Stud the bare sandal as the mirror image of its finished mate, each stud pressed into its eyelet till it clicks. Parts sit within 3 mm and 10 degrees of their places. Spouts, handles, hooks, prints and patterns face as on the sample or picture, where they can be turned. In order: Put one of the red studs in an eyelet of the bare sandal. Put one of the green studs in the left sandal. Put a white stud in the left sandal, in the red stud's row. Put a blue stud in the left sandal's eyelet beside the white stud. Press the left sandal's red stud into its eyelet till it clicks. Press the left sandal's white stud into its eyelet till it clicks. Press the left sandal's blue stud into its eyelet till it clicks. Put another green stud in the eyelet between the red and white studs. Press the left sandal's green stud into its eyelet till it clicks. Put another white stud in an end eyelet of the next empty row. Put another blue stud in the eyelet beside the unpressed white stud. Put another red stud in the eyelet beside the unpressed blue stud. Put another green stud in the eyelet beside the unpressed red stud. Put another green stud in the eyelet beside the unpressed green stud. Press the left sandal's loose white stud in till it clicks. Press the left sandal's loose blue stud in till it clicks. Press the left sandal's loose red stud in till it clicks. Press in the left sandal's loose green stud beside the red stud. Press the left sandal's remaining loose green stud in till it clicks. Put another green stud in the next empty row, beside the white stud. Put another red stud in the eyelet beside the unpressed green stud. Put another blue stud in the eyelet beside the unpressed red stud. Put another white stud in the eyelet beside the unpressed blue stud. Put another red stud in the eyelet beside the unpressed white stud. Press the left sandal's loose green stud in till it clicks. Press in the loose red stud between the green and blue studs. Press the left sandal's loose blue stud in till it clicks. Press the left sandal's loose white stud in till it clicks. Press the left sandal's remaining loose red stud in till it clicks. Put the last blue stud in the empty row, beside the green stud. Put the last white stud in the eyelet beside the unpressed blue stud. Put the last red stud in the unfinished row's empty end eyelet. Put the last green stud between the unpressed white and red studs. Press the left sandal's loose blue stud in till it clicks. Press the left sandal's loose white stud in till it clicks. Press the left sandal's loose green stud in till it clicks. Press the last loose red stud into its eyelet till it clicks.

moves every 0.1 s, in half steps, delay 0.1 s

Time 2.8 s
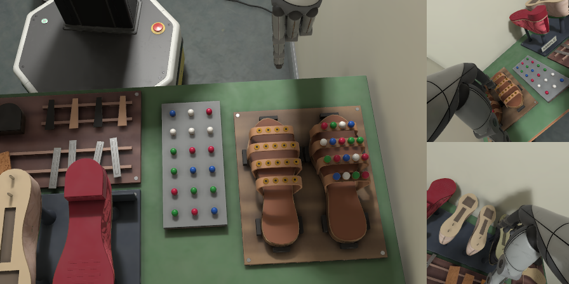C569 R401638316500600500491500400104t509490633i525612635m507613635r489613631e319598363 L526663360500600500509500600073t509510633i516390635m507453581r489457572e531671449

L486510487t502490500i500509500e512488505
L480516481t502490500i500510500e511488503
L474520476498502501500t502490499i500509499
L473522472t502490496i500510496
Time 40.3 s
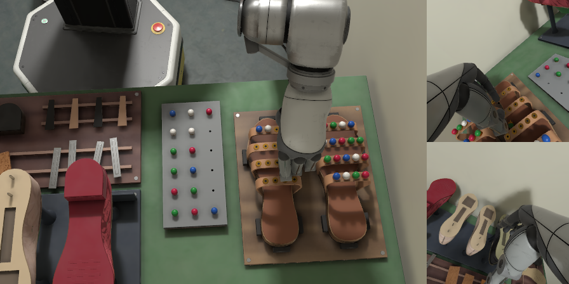C569 R401638316500600500491500400104t509490633i525612635m507613635r489613631e319598363 L530690315499600495506505600007t517466622i518433624m507453577r489457571e525672426

L514494471499486498500m500500502
L505498488499486498500m500500502
L500500500499490498500
hold
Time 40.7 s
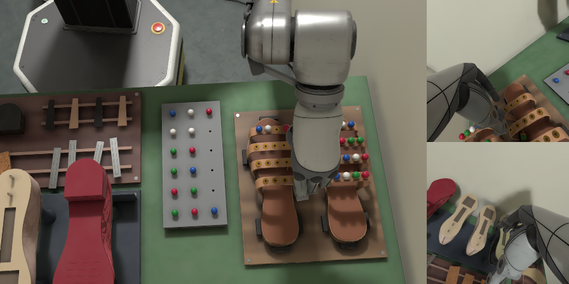C569 R401638317500600500491500400104t509490633i525612635m507613635r489613631e319598363 L533689309500600495496505600007t517466622i518433624m507453579r489456571e523670418

L499498502
hold
Lt500501500i500499500
Lt499505500i499495500
Lt499508500i499492500
Lt498510500i498490500
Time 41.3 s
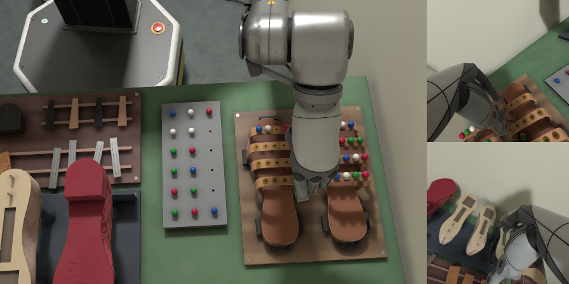C569 R401638316500600500491500400104t509490633i525612635m507613635r489613631e319598363 L533689309501600495495505600011t517468622i518430624m507453580r489456571e523670418

Lt498511500i498489499
Lt498511503i499489502
Lt498511506i500489506
Lt497512509i500491509
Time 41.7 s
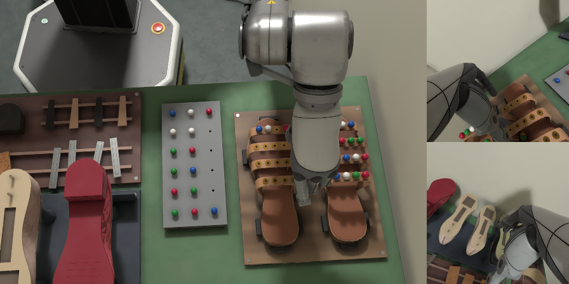C569 R401638316500600500491500400104t509490633i525612635m507613635r489613631e319598363 L533689309501600495495505600031t514481624i516416625m507453580r489456571e523670418

Lt497512508i500490509
Lt498513505i500489505
Li500489502
Lt498509501i500489501
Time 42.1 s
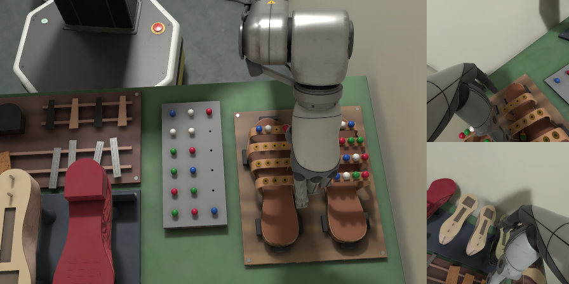C569 R401638316500600500491500400104t509490633i525612635m507613635r489613631e319598363 L533689309501600495495505600053t511497633i516402635m507453580r489456571e523670418

Lt498510500i500490500
Lt498509500i500491499
Lt499507499
hold
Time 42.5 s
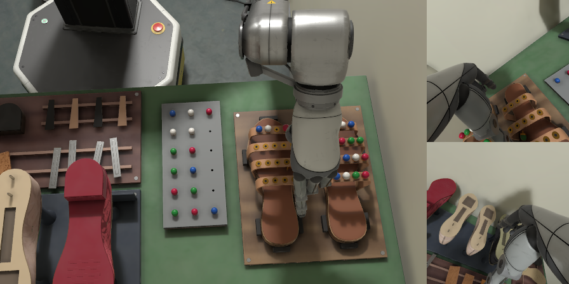C569 R401638316500600500491500400104t509490633i525612635m507613635r489613631e319598363 L533689309501600495495505600071t509508634i516389635m507453580r489456571e523670418

hold
L499494517504500501500
L502490535511500501500
L503488555519500501500
L504486570523500502500
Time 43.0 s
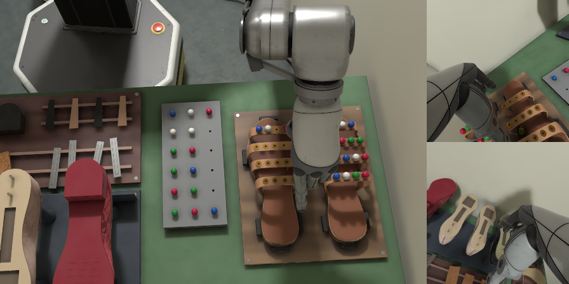C569 R401638316500600500491500400104t509490633i525612635m507613635r489613631e319598363 L533689312500600499495501600073t509510633i516389635m507453580r489456571e524670420

L503488576523500502500
L501494575523500502500
L502500564523500502500
L500506552521500500500
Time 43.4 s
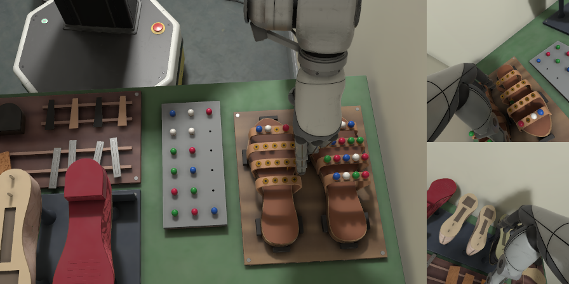C569 R401638317500600500491500400104t509490633i525612635m507613635r489613631e319598363 L534687328500599515495485599073t509510633i516389635m507453580r489456571e530667426

L499510534515500500500
L499512519509500502500
L498512509
L497508503
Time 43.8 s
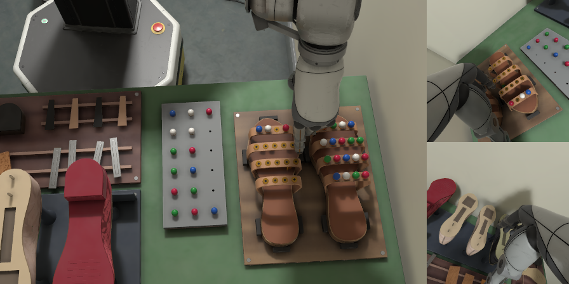C569 R401638316500600500491500400104t509490633i525612635m507613635r489613631e319598363 L534689336499597525495475597073t509510633i516389635m507453580r489456571e531666429

hold
L499498502
hold
hold
L498510501
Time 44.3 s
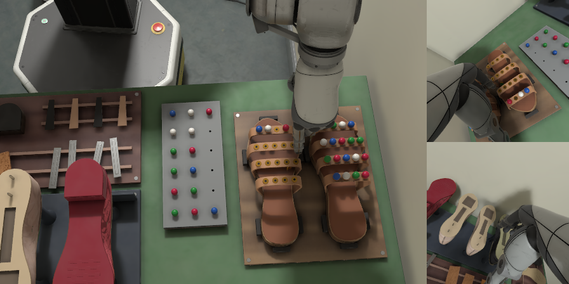C569 R401638316500600500491500400104t509490633i525612635m507613635r489613631e319598363 L534691336499597526495474596073t509510633i516389635m507453580r489456571e531666429

L498522501e489514497
L498530501
L498530501
L498526501
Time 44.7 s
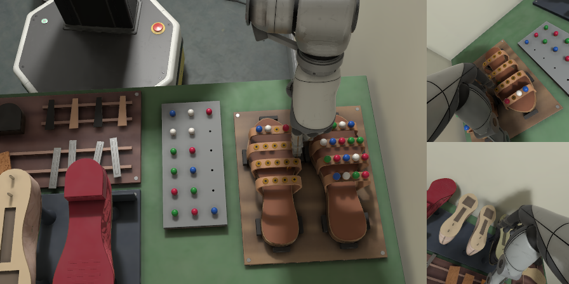C569 R401638316500600500491500400104t509490633i525612635m507613635r489613631e319598363 L534696336499597526495474596073t509510633i516389635m507453580r489456571e529669429

L498520501
L498514501498500499500
L497508503496500499500
L492506502489500499500
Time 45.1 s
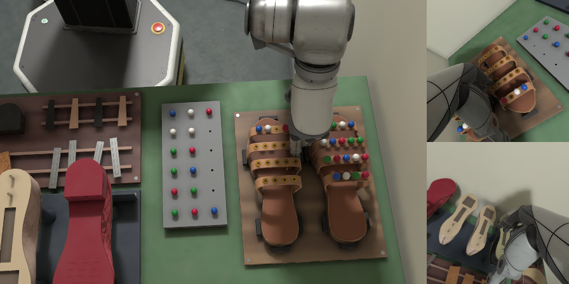C569 R401638316500600500491500400104t509490633i525612635m507613635r489613631e319598363 L534700336499597525495475597073t509510633i516389635m507453580r489456571e528670430

L490506503483500499500
L490504503483500499500
L492504502485500498500
L492506500485500500500
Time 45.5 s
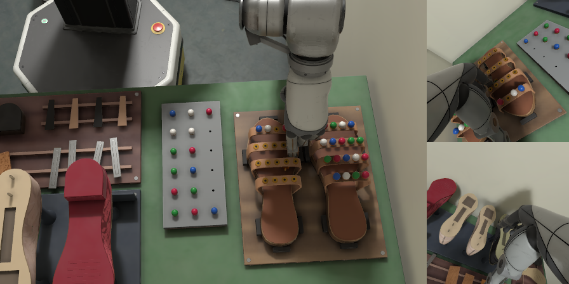C569 R401638317500600500491500400104t509490633i525612635m507613635r489613631e319598363 L533702335500599515495485599073t509510633i516389635m507453580r489456571e526674435

L492506500484500501500
L492506500483500499500
L492504502485500498500
L494502502489500499500
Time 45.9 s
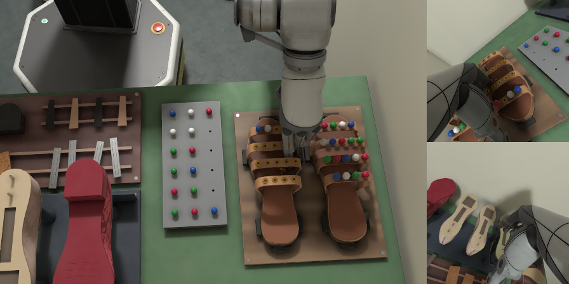C569 R401638316500600500491500400104t509490633i525612635m507613635r489613631e319598363 L532704334500600503495497600073t509510633i516389635m507453580r489456571e523678441

hold
hold
hold
L498500501494500500500
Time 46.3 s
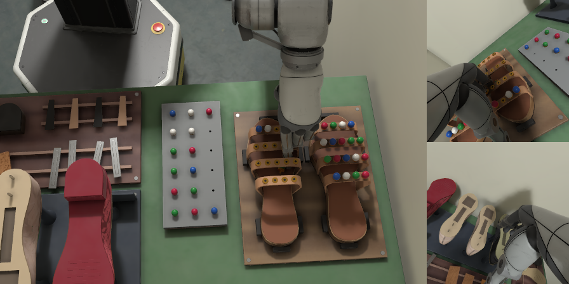C569 R401638316500600500491500400104t509490633i525612635m507613635r489613631e319598363 L531704334500600500495500600073t509510633i516389635m507453580r489456571e522679443

L499502498487500499500
L496502499
L492500500
L488498501
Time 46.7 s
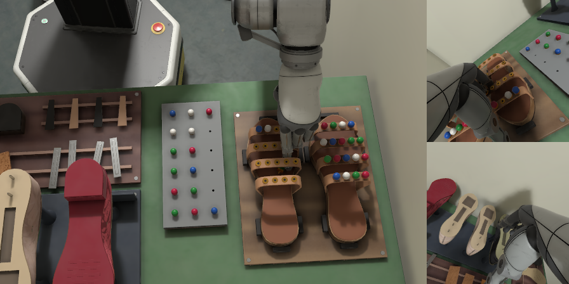C569 R401638317500600500491500400104t509490633i525612635m507613635r489613631e319598363 L531705333500600494495506600073t509510633i516389635m507453580r489456571e520681445

L488496501
L486496502502500499500
L486496502
L488496503502500501500
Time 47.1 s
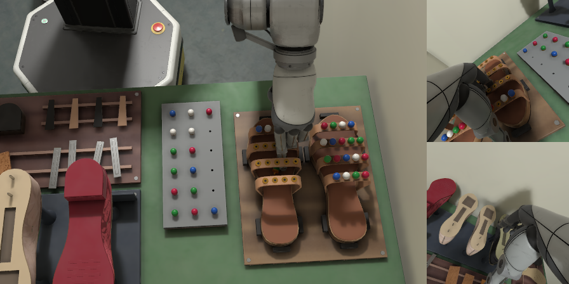C569 R401638316500600500491500400104t509490633i525612635m507613635r489613631e319598363 L528705333501600495495505600073t509510633i516389635m507453580r489456571e519682444

L490498503502500501500
L492498502
hold
hold
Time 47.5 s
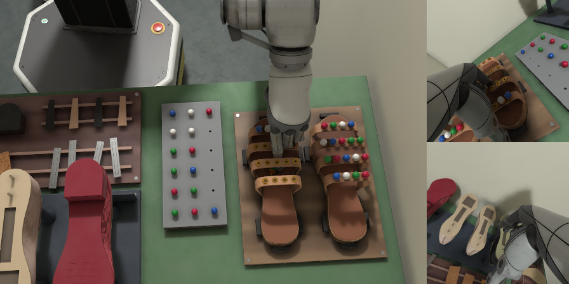C569 R401638316500600500491500400104t509490633i525612635m507613635r489613631e319598363 L527705333500600496495504600073t509510633i516389635m507453580r489456571e519682444

hold
L494498502i501498499
L490498501
L485498500498500499500
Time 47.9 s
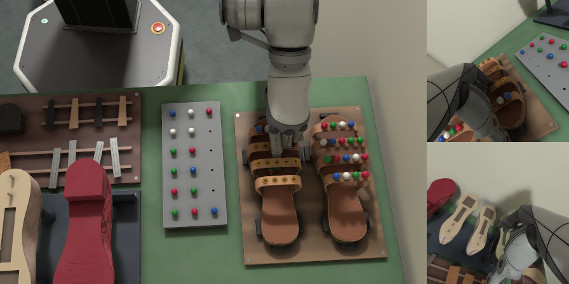C569 R401638316500600500491500400104t509490633i525612635m507613635r489613631e319598363 L526705333500600496495504600073t509510633i516389635m507453580r489456571e519682444

L484498501496500499500
L484500501i501495498
L485500500498500499500
L485500500496500499500i500496499
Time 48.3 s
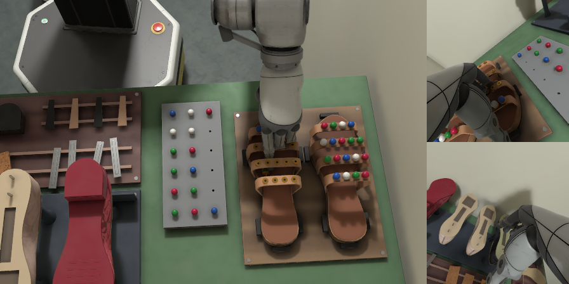C569 R401638316500600500491500400104t509490633i525612635m507613635r489613631e319598363 L523705333500600494495506600072t509510633i517391635m507453580r489456571e517683444

L488500501
L492498502
hold
hold
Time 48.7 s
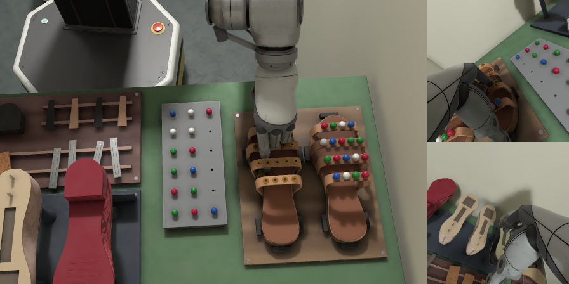C569 R401638317500600500491500400104t509490633i525612635m507613635r489613631e319598363 L522705333501600492495508600073t509510633i517389635m507453580r489456571e516684445

L495496504502500499500
L491494505i500498499
L489496505m500501501
L490498503
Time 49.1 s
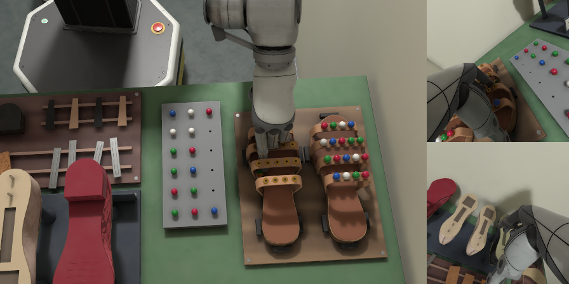C569 R401638316500600500491500400104t509490633i525612635m507613635r489613631e319598363 L521705333501600493495507600073t509510633i517389635m507453580r489456571e516684444

L490498501i500498499
L490498501i500497499
L490498501i500496499m500499500
L492496502i500495498
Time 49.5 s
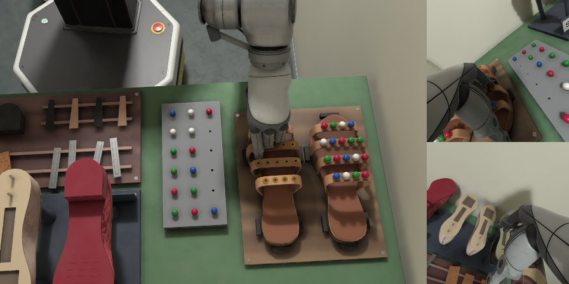C569 R401638316500600500491500400104t509490633i525612635m507613635r489613631e319598363 L519705333501600493494507600072t509510633i516391635m507454581r489456571e515685444

Li500497499
hold
L498496501
hold
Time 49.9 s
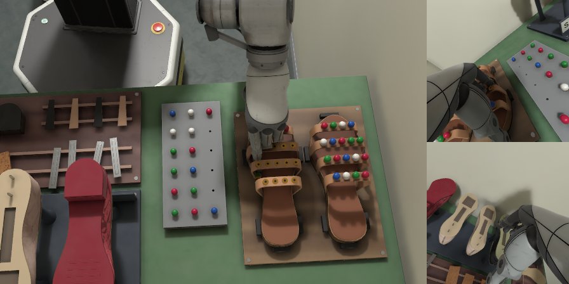C569 R401638316500600500491500400104t509490633i525612635m507613635r489613631e319598363 L518705333501600493495507600074t509510633i516388634m507453581r489456571e515685444

hold
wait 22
Li500500499
hold
Li500500499
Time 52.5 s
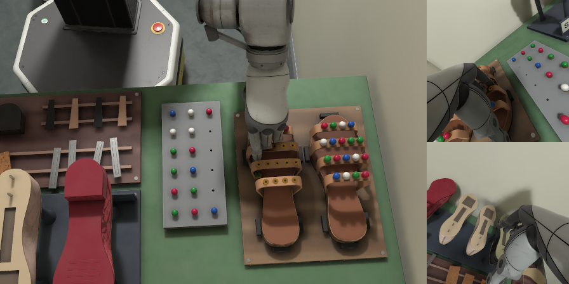C569 R401638316500600500491500400104t509490633i525612635m507613635r489613631e319598363 L518705333501600493495507600073t509510633i516390635m507453581r489456571e515685444

L501490502504500501500i500499500
L504480505511500501500i500500501
L504462507521500500500i500502501
L504444507532500501500i500501501
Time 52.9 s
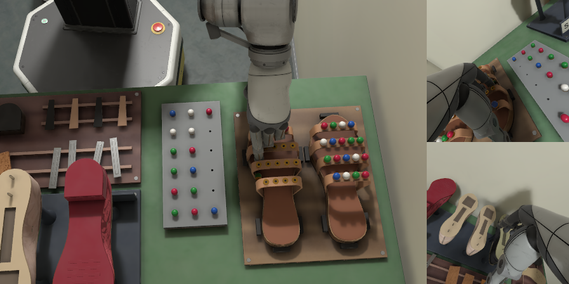C569 R401638316500600500491500400104t509490633i525612635m507613635r489613631e319598363 L519702334500600499494501600073t509510633i516390635m507453581r489456571e517684442

L504434501536500502500i500498499
L505434494538500502500i500496499
L504442478536500502500
L505452459534500503500e525422399
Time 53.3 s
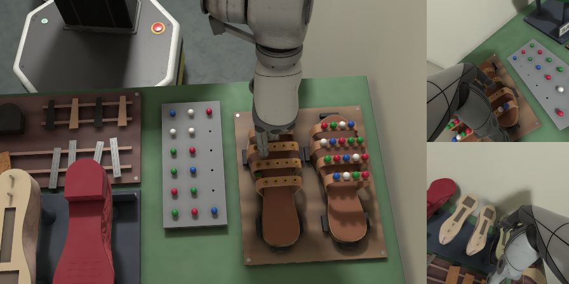C569 R401638316500600500491500400104t509490633i525612635m507613635r489613631e319598363 L520690334499597525495475597074t509510633i516388634m507453581r489456571e525673428

L505468453530500502500e527416413
L506482457521500500500e520428432
L502492472513500501500e511454459
L499496490e508474483
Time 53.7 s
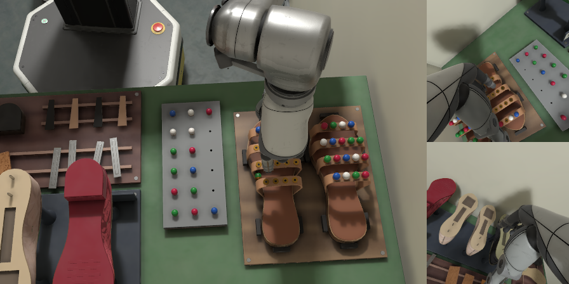C569 R401638316500600500491500400104t509490633i525612635m507613635r489613631e319598363 L521684325498590544495456590074t509510633i516388634m507453581r489456571e530657410

L498500501e506490498
hold
hold
hold
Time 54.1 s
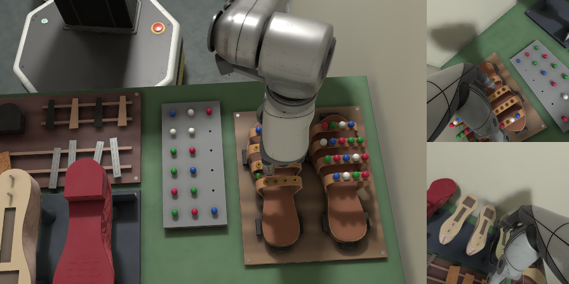C569 R401638317500600500491500400104t509490633i525612635m507613635r489613631e319598363 L521684324498590544495456590074t509510633i516388634m507453581r489456571e531654408

L497516505
L498534509
L498542509
L498542509
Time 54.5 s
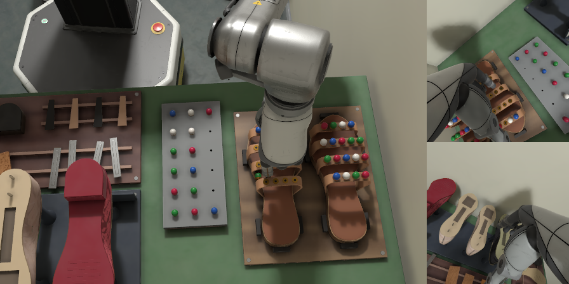C569 R401638316500600500491500400104t509490633i525612635m507613635r489613631e319598363 L521689325498590544495456590074t509510633i516388634m507453581r489456571e531655410

L496538507
L496528507
L495516506
L495506504
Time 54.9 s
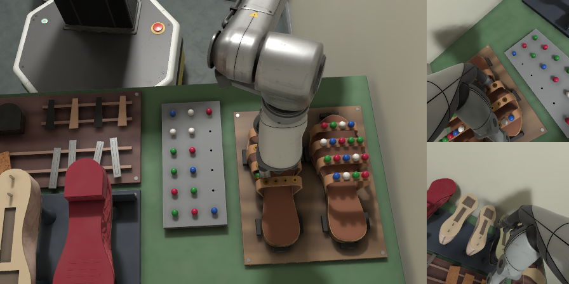C569 R401638316500600500491500400104t509490633i525612635m507613635r489613631e319598363 L521697326498590544495456590074t509510633i516388634m507453581r489456571e530659412

L492502502498500499500
L490502503496500499500
L488502503494500500500i501499500
L488502501492500500500
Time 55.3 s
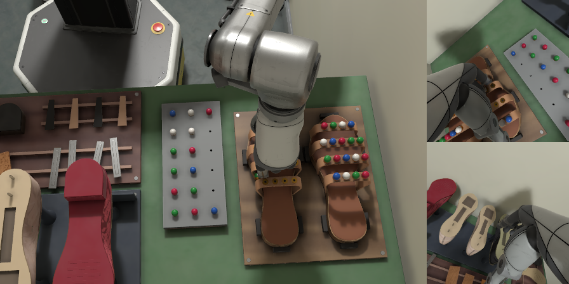C569 R401638316500600500491500400104t509490633i525612635m507613635r489613631e319598363 L520698326498591542495458591074t509510633i515388634m507453581r489456571e530660413

hold
Lm500501499
Li502502501
hold
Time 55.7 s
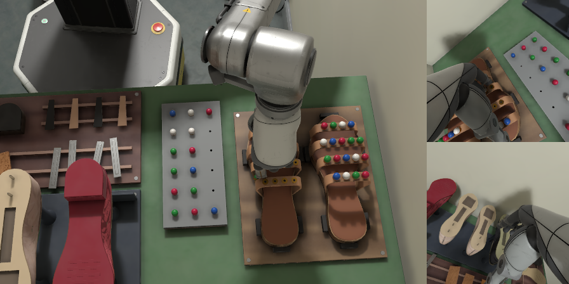C569 R401638317500600500491500400104t509490633i525612635m507613635r489613631e319598363 L519698326498592539494461592074t509510633i515386634m507453580r489456571e530661415

Li503502501m499500500
Li503502501
L496500501496502501500
L498500499490502501500i503502501
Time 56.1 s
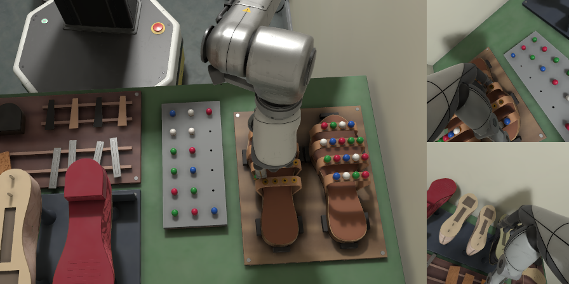C569 R401638317500600500491500400104t509490633i525612635m507613635r489613631e319598363 L519698326498592538494462592074t509510633i515387634m506453580r489456571e530661415

L502498501490502501500i503502501
L503494503490502501500i503502501
L499478504492500500500m501499501
L495460506494500500500
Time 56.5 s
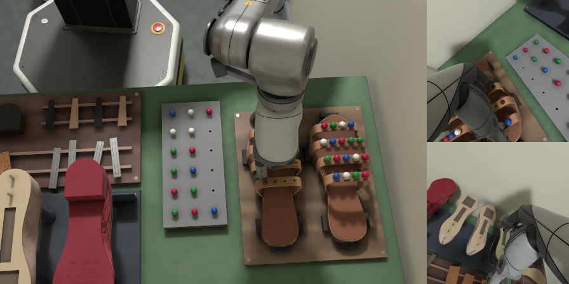C569 R401638316500600500491500400104t509490633i525612635m507613635r489613631e319598363 L520698326498595531495469595073t509510633i518389635m506453580r489456571e530663419

L487452506494500500500i499499500
L479456508491500498500i498499499
L471470517487500499500i498499499
L465486525485500500500
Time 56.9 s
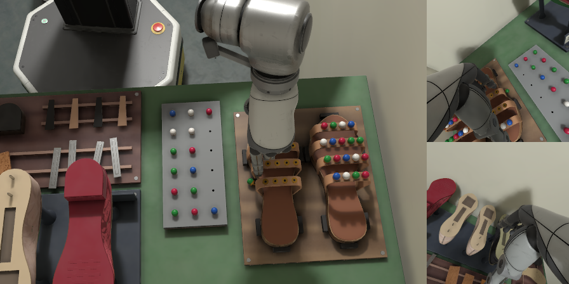C569 R401638316500600500491500400104t509490633i525612635m507613635r489613631e319598363 L517689326499597525494475597072t509510633i517391635m507452581r489456571e532662420

L467500528485500500500
L474506524487500499500
L484506515492500500500
L492504507
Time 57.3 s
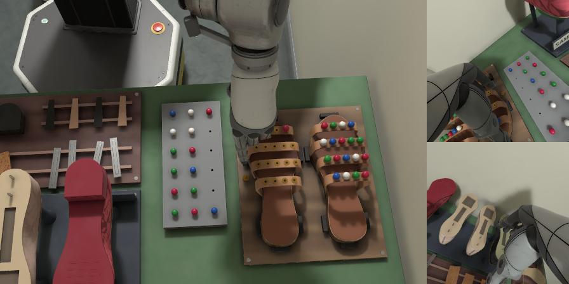C569 R401638317500600500491500400104t509490633i525612635m507613635r489613631e319598363 L511690331499599515494485599072t509510633i517393636m507452581r489456571e531666428

hold
hold
hold
hold
L496498499500500494500t501494501i499500500
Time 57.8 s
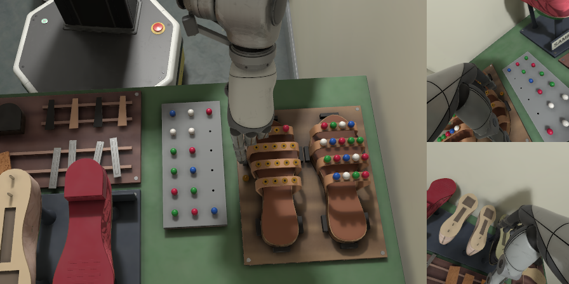C569 R401638316500600500491500400104t509490633i525612635m507613635r489613631e319598363 L511690331499599514495486599072t509510633i517393636m507452581r489456571e531667430

L494498495499498490500t501491501i499504500
L491500492500498485500t502489501i500507500
L491502490499496484500t502489500i500509499
L490502488499496482500t501490499i500509499
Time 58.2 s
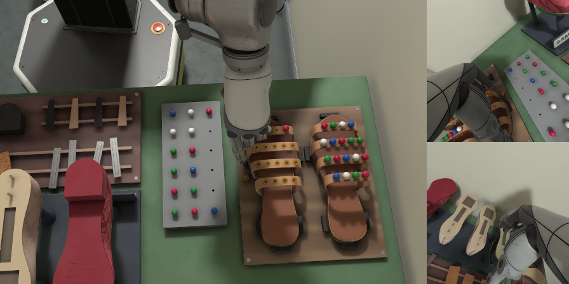C569 R401638316500600500491500400104t509490633i525612635m507613635r489613631e319598363 L510691330505599514493486599061t510502634i516397636m507452581r489456571e530667427

L488502489501496481500t502491496i500509496
L488504489500496479500t502491493i500510493
L490506488500496477500t502490490i500510490
L490506486499496475500t502490491i500510491
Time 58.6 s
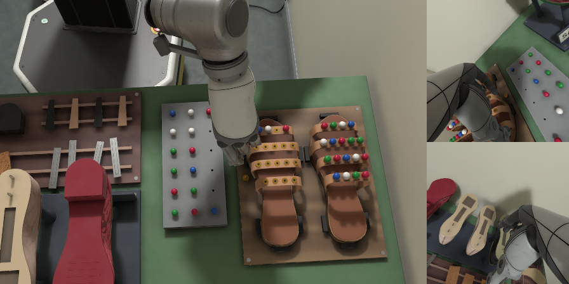C569 R401638316500600500491500400104t509490633i525612635m507613635r489613631e319598363 L509692327519597515488488598041t512489631i516410632m507452581r489456571e528667422

L492510486499494475500t502490495i501510495
L493512483499494475500t501492498i501510498
L494514485499494475500i501510500
L494516485499496475500t501497500i501505500
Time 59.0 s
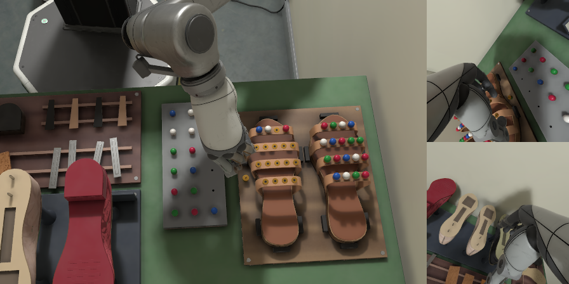C569 R401638316500600500491500400104t509490633i525612635m507613635r489613631e319598363 L508694324536592515482491598023t515477622i517423624m507452581r489456571e525668416

L496516485499496475500t501497500i501505500
L500518485501494475500t501496500i501504500
L500520485499494475500t501496500i500504500
L501522487500496477500t501495500
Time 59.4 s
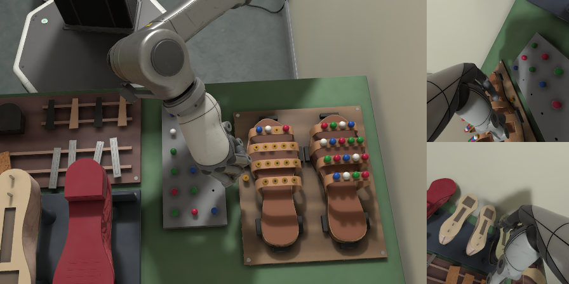C569 R401638316500600500491500400104t509490633i525612635m507613635r489613631e319598363 L508698320551584517476495597015t516473622i518430624m507452581r489456571e521669410

L502520487500496477500t501495500
L503520489500496479500t500498499i500503499m500500499
L503520489499496482500t500496499i501506498m500500497r500500498
L504518491499498484500t500499500i500501500m500501500r500501500
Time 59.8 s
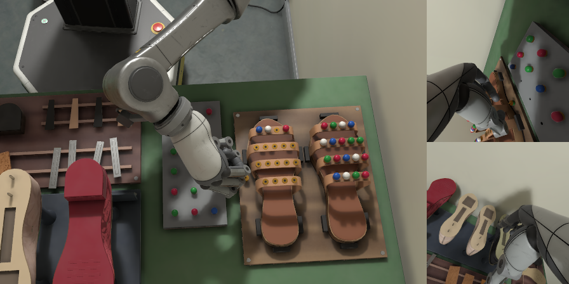C569 R401638316500600500491500400104t509490633i525612635m507613635r489613631e319598363 L510702317564574519472499596009t517467622i518432624m507453581r489456571e516670406

L502516493500498485500i500498501m500500501r500500501
L501512496499498488500r500500501
L501510496499498490500
L501506498500498492500
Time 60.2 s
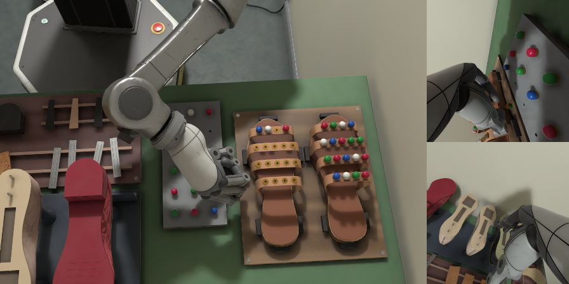C569 R401638316500600500491500400104t509490633i525612635m507613635r489613631e319598363 L511706315571567521470502595007t517466622i519433624m507453580r489457571e513671403

L499502498
hold
hold
hold
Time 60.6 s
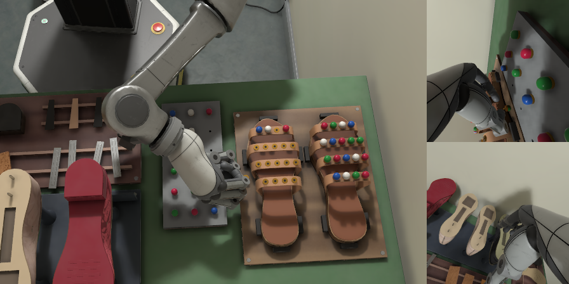C569 R401638316500600500491500400104t509490633i525612635m507613635r489613631e319598363 L511707314574564521469503595008t517467622i519433624m507453581r489457571e512671402

L508508506
L517520508
L517522508
L512516505t500498500i500502500
